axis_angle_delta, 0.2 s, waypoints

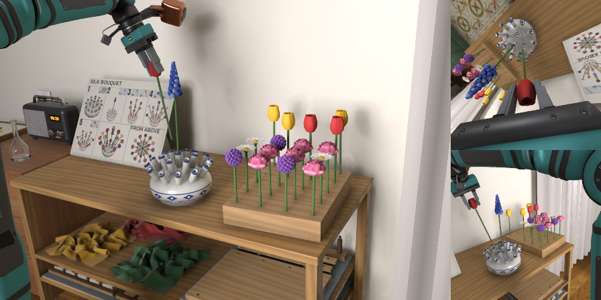R 174 595 354, 38 8 -92, -80 53 -29, 34. Base. Camera 740 -611 570, -28 90 -34, 96 28 -6

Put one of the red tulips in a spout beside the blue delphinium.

position: -0.9 -0.4 -1.8; rotation: -0.53 0.71 0.46 0.3; gripper: 2.4
base: 0.1 0.0 0.0
